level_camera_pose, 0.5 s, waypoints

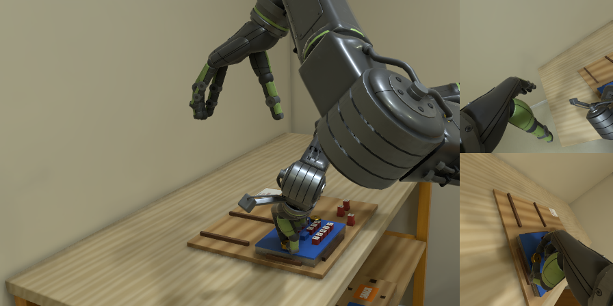R 96 477 933, 8 99 12, -18 -10 98, 10, tips 14 30 105, 18 64 109, 6 45 63, -10 42 56, -22 41 51. L 9 146 743, 0 100 0, 91 0 -41, 96, tips 15 12 123, 21 -106 124, 4 -106 125, -13 -107 122, -28 -104 102. Base. Camera 515, -1 27 96, 100 5 0
R524619483508599512482490598010t500500500i500500500m500500500r500500500l500500500 L502536436500600500591500459096t500500500i500500500m500500500r500500500l500500500 B500500500

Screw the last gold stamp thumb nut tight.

R523620484508599512463491593015t499495501i499504500m500499501 L502537436500600500591500459096
